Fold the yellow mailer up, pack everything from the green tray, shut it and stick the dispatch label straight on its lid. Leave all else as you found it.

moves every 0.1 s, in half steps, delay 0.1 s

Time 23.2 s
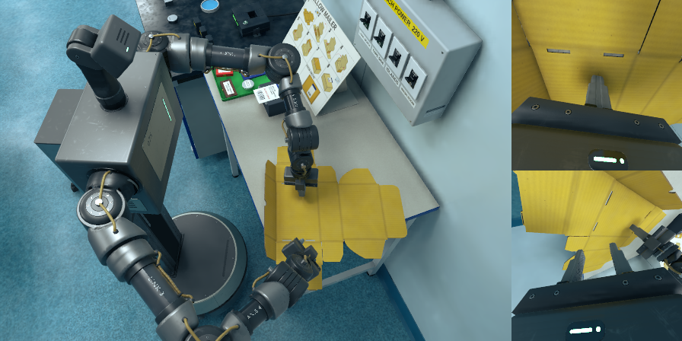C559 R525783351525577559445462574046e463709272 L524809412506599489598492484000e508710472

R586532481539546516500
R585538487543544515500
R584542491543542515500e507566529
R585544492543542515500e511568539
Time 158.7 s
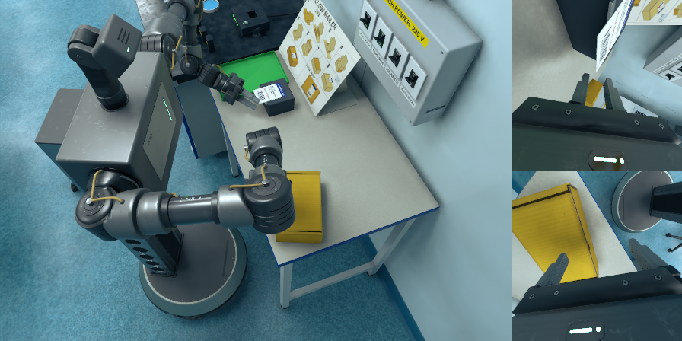C559 R495779395500600500400500505110e497681342 L483790503586531459533406497028e424718566

L475504564500486465500e448562482
L496504552500488473500e443546485
L502504531501492483500e458528490
hold
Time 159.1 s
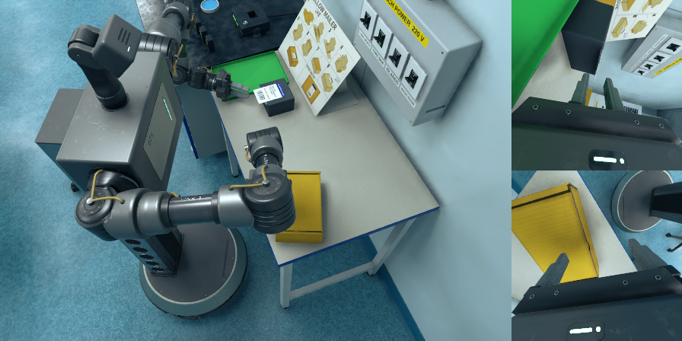C559 R495779396500600500400500505110e497681342 L476790518595509469509400498028e414729563

hold
hold
hold
hold
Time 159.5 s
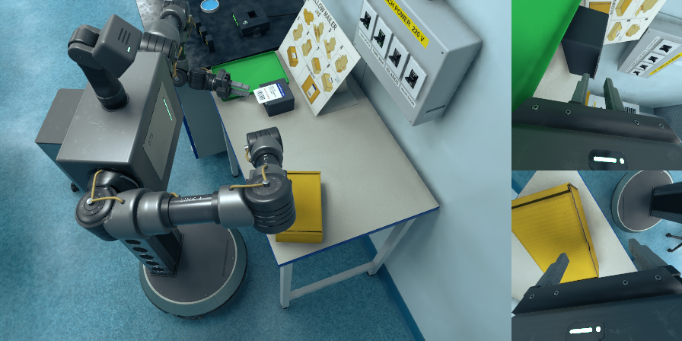C559 R495779395500600500400500505110e497681342 L477790520595506471506400498028e412730563

hold
L500502497
hold
hold
hold
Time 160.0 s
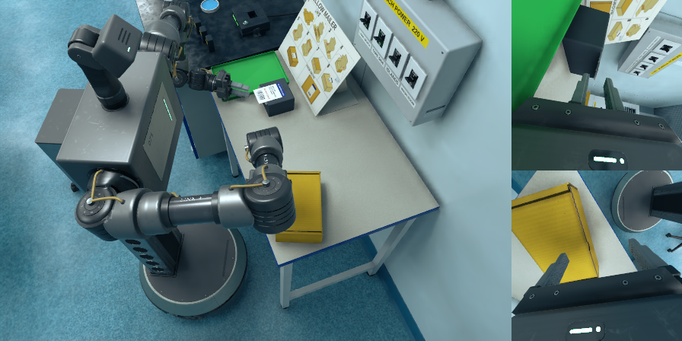C559 R495779395500600500400500505110e497681342 L477791519595506471506400498028e412731562

L512498495
L524498491499498501500e497500500
L530498491e494500500
L526502493e496502498
L523502492e501502499
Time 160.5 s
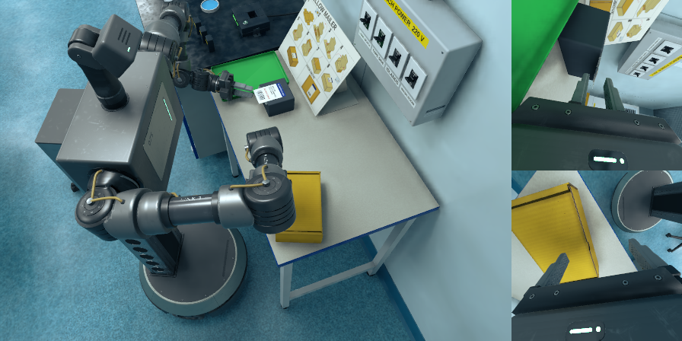C559 R495779395500600500400500505110e497681342 L480791518596507471507400499028e411731562

L521502494e501504499
L514500495e500502500
hold
hold
